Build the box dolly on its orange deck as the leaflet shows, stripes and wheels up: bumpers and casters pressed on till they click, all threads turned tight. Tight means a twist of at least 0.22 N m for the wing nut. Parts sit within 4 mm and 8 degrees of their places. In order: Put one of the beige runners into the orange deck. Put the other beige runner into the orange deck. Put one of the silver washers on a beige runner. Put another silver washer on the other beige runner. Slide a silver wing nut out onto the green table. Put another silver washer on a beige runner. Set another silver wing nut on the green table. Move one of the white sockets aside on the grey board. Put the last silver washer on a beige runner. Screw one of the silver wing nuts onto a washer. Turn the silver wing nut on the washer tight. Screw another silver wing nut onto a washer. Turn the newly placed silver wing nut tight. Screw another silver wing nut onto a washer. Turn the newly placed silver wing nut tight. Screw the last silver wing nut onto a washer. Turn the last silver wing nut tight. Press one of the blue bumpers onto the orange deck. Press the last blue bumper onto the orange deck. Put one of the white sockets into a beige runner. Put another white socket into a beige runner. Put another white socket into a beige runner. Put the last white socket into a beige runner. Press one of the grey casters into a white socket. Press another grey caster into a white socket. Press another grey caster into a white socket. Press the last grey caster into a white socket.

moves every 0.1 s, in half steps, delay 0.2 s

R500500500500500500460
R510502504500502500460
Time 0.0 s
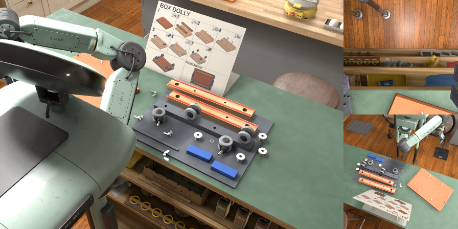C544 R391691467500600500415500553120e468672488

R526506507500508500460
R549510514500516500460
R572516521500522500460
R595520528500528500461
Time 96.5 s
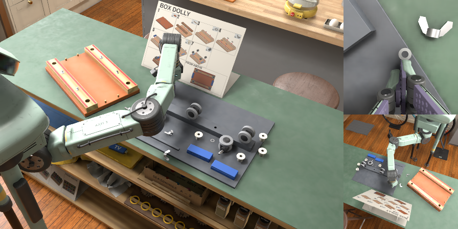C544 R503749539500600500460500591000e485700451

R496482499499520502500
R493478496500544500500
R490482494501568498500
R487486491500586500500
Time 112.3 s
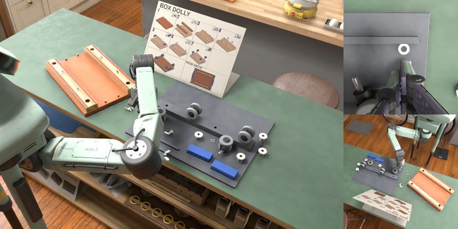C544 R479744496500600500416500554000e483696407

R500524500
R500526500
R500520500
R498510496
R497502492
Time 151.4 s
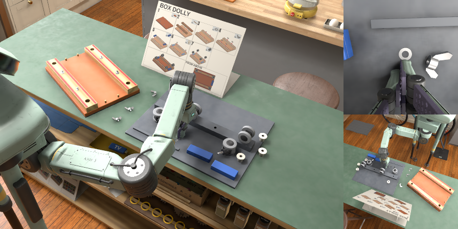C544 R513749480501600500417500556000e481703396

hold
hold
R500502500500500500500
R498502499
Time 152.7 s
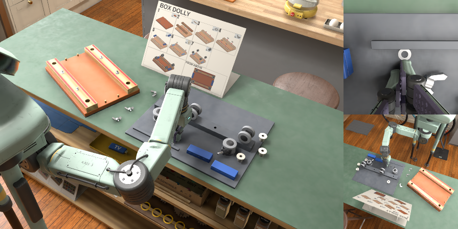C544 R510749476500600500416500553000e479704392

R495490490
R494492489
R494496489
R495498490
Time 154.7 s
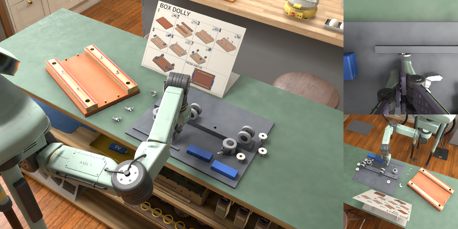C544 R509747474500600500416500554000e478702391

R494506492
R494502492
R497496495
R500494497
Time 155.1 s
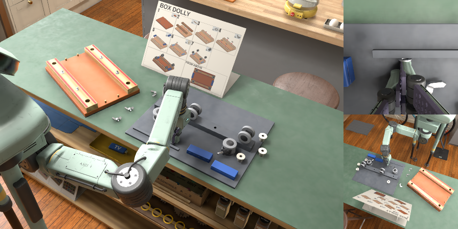C544 R508749473500600500416500554000e478704390

R498492499
R498492499
R498494496
R498496496
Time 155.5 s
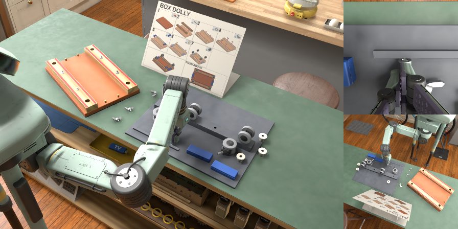C544 R508748473500600500416500554000e477703389

R497498495
R497498495
hold
hold
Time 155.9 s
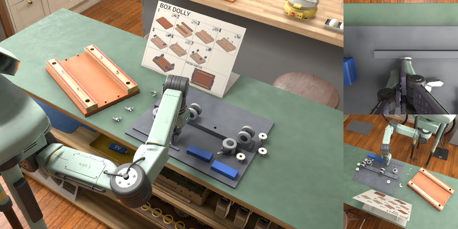C544 R508747473501600500416500554000e477703389

hold
hold
R498490499500508500500
R497482497500520500526
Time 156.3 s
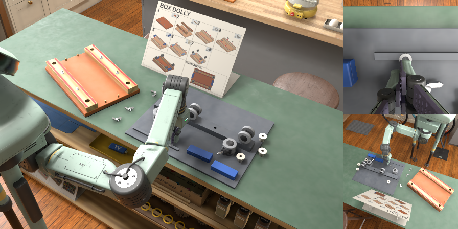C544 R507747472500600500416500554000e477703389

R497480495500544500500
R495484493500568500500
R492490491500584500500
R489492491500596500500
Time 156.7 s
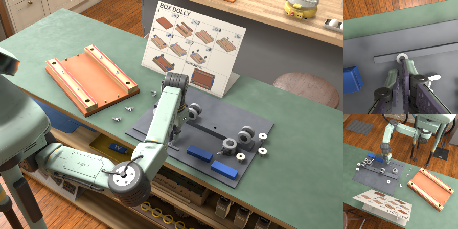C544 R507744471500600500431500572008e476700388

R489492491502602501500
R491490489502602501500
R492492491500598500500
R492492491500586500500
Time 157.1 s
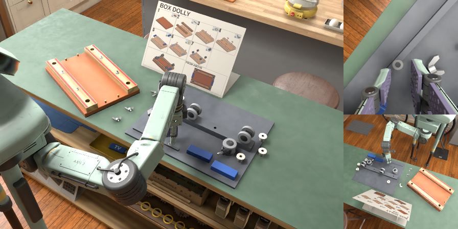C544 R505742469500600500495500600026e474695386

R494494495500562500500
R495496496500538500500
R498500499500518500500
hold
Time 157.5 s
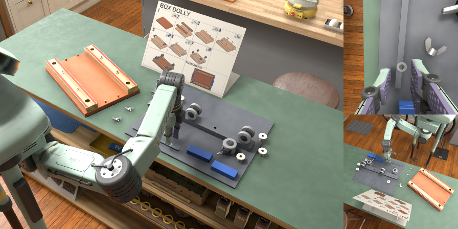C544 R503740468501600500549500587026e471689384

hold
R500514500
R499528502
R499534502502500501500
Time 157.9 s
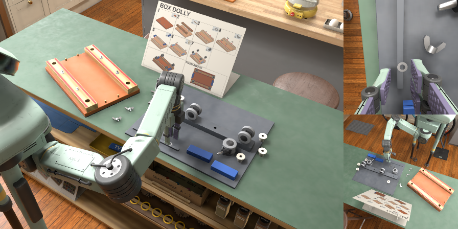C544 R503741467501600500553500585026e470688384

R499532502
R500520500
hold
R500500500
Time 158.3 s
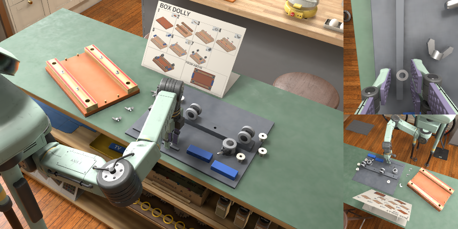C544 R503747468500600500553500585026e471692383

R500500500500500500474
hold
hold
hold
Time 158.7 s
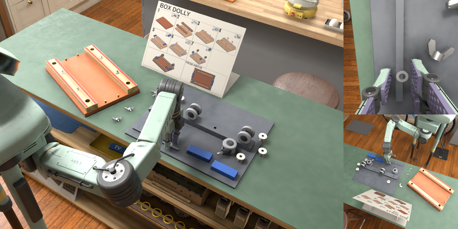C544 R503748468500600500553500585023e471692383

hold
hold
hold
hold
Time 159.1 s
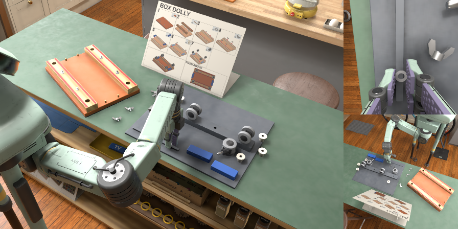C544 R503748468500600500553500585013e471692383

hold
hold
R499486502
R493470505
R474456517
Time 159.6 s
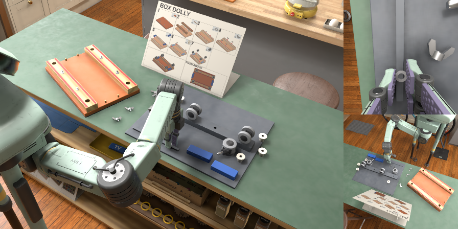C544 R503748468500600500553500585013e471692383

R451452534
R425462552
R408476563
R399488566e522490548
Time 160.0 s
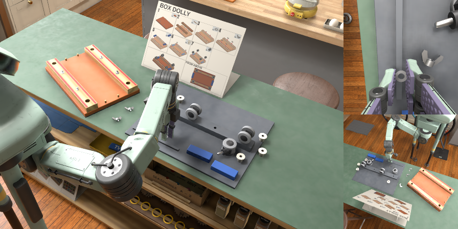C544 R497739472500600501553499585013e471687386

R398492568e528500559
R397492569e526490568
R400492569e528494578
R401492567e528502589
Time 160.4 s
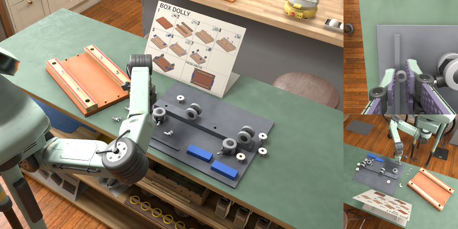C544 R476736486501600500553500585013e475684396

R400492569e522498596
R397492569e520506611
R397492569e510498613
R397492569e499492616
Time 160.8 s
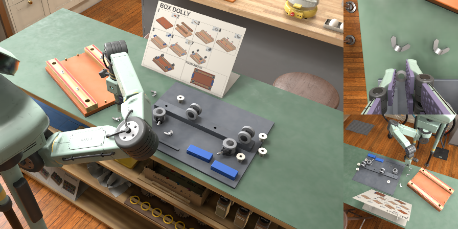C544 R455734501500600500553500585013e480682415

R398492570e494502622
R400492569e482498620
R400492569e474500621
R406492561e468508613
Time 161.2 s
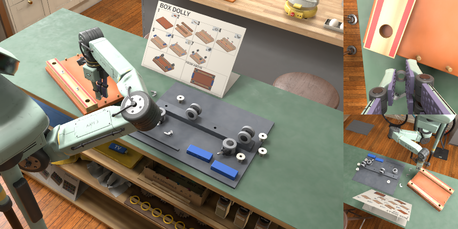C544 R433732516501600500553500585013e481681441

R418494553e465502592
R440496541
R465496525
R485498511
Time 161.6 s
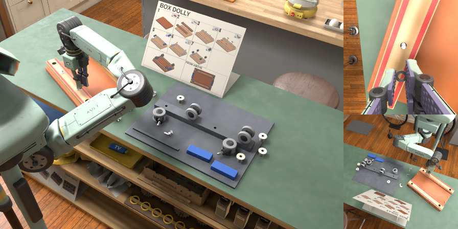C544 R412730530501600500553500585013e474681466

hold
hold
hold
hold
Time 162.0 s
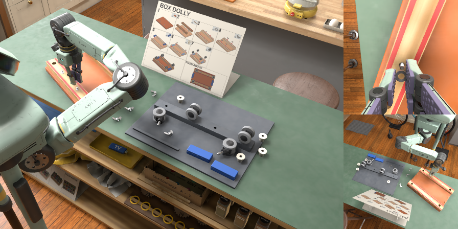C544 R408730533500600500553500585013e471680470

R502512501
R502526501
R500532503
R500528503
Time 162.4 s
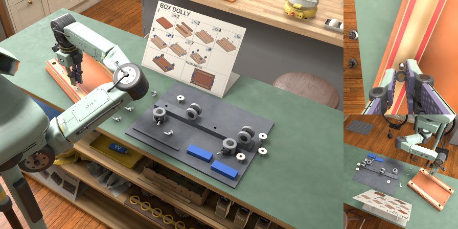C544 R408731533500600500553500585013e472681470

R500518500
R501508498
R500508500
R500510500
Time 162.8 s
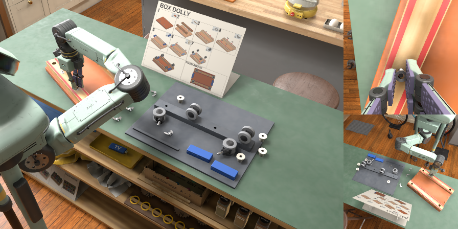C544 R408737534500600500553500585013e472683471

R500508500
R500502500
hold
hold
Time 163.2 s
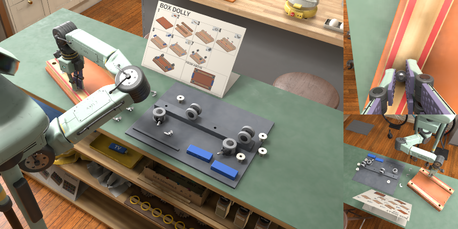C544 R408738534500600500553500585013e473684471

R500502500
R500506500500500500511
hold
R500502500
hold
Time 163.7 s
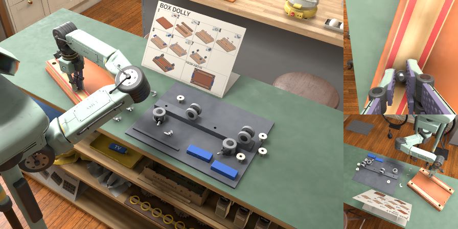C544 R408739534500600500553500585016e473684471

hold
hold
R504486498499496502500
R512470492496492502500
R537462476492474503500
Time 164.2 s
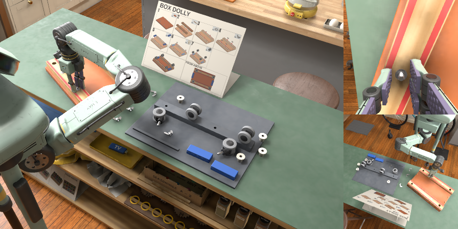C544 R408739533500600500553500585024e473684471

R565464456486454507500
R588478442479438506500
R602494432475426504500e529514440
R607508429473422500500e518484431
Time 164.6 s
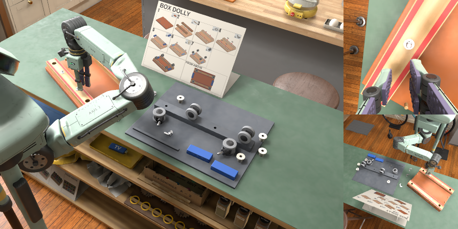C544 R418731527497600492530508595024e476686465

R609518428474422496500e508468430
R598532437477430493500e506478441
R582544449480442493500e504488456
R550546467487462494500e499484470
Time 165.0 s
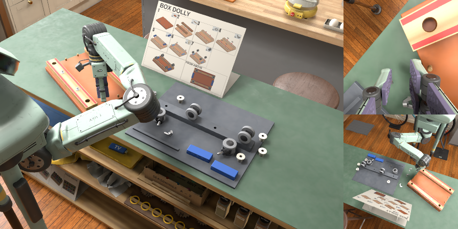C544 R441733511506597475475526593024e481685451

R520538486495486496500e496488489
R505522497497496497500
hold
R500500500
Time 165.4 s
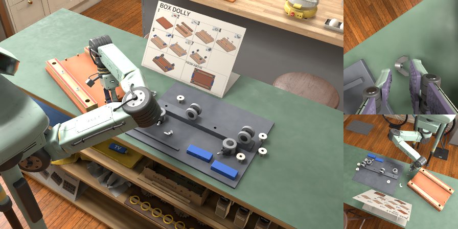C544 R450742505516594470456534583024e481683444

hold
hold
hold
R501510498
R500518497
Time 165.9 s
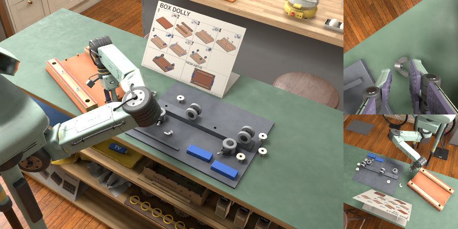C544 R450742505516594469456535583024e481683444

R500524497
R500524497500502500500
R500520497
R501514498
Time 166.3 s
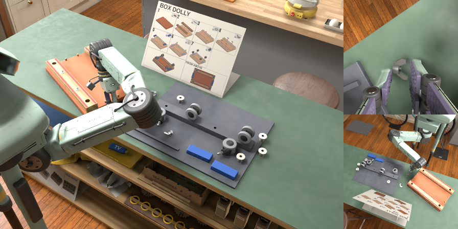C544 R450746505516594469456535583024e482684444

R501508498
R503502497
R502502494
R502502491502500501500
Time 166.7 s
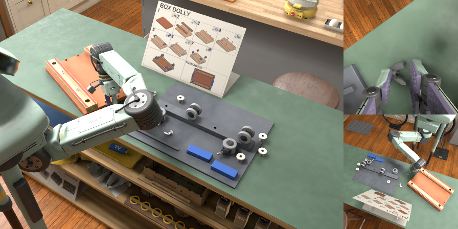C544 R450749505516594469457535583024e482686444

R502502491506500502500
R504502493510500506500
R504502493513500509500
R505504491516500509500
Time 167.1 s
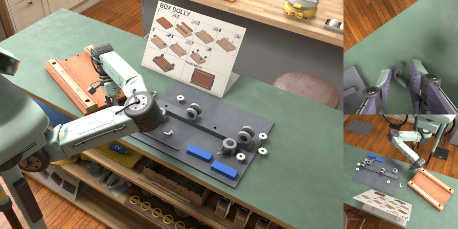C544 R451749503516594471456533584024e483686441

R504504493518500510500
R504504493518500510500
R504502493515500508500
R505496491513500506506
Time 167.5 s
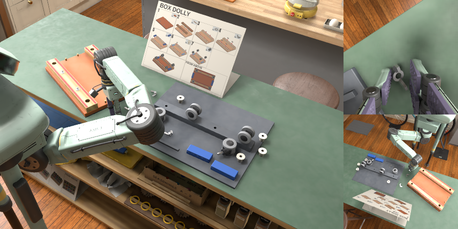C544 R452749501509598482455520587024e485690431

R504482493509500505500
R503468497505500504500
R504462495510500506500
R504466493516500509500
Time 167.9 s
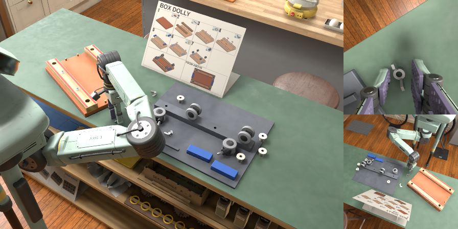C544 R452748500505600491454510588030e485693422

R504478493513500506500
hold
R500502500
hold
